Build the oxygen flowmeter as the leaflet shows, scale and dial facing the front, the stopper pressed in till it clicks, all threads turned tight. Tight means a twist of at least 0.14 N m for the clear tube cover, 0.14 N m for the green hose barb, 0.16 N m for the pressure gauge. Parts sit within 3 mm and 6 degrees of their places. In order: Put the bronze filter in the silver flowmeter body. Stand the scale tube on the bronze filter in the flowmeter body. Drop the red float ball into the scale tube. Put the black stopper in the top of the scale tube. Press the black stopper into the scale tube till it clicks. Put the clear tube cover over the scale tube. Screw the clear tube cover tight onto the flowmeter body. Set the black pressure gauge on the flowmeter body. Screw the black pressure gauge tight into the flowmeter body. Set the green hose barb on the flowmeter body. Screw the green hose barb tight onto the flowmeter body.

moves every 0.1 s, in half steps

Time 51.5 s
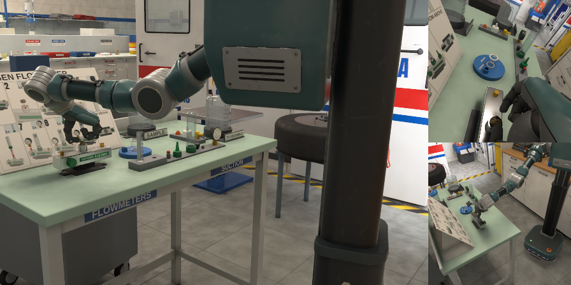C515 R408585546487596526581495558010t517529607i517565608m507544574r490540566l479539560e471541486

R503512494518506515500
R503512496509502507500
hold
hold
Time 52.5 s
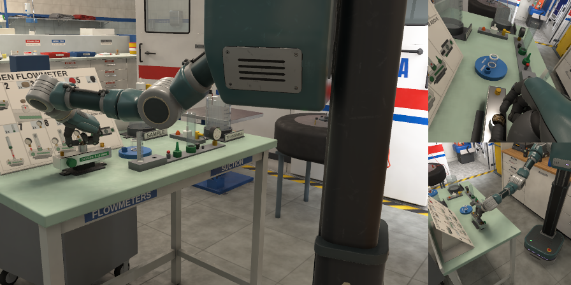C515 R408587546482592533582496557009t518530605i517565608m507544574r490540566l479539560e473545485

R500502500500498502500t500498502
hold
hold
hold
R500504498t500501502i501497500
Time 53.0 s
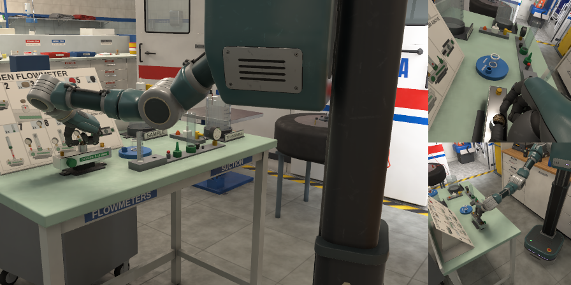C515 R408587546481592533582497557009t518530606i517565608m507544574r490540566l479539560e474545485

Rt500504501i501495500
R502506498
Ri500500499
hold
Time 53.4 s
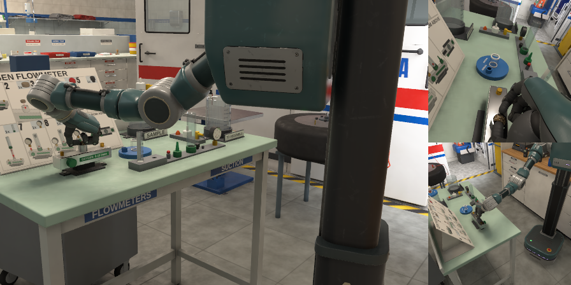C515 R407587546480592534582497557006t518533605i518564608m507544574r490540566l479539560e474545485

Rt500502501
Rt499497501i500498499
Rt499499500i500495498m500500498r500500498l500500498
Rm500500497r500500497
R502504498m500500497r500500497l501500497
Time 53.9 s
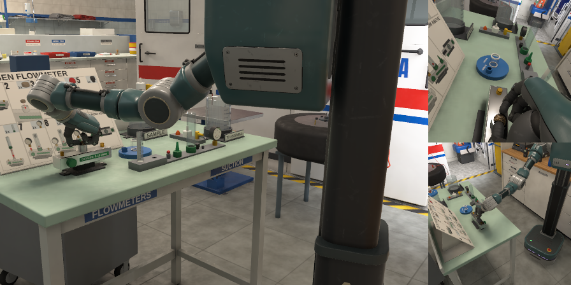C515 R408587546480592533582497557006t518533604i518564608m507544572r490540564l479539558e474545485

Rt500501501m500500497r500500497
Rm500500497r500500497l501500498
Rm500500497l500500498
hold
Rm500500498r500501498l500501498
hold
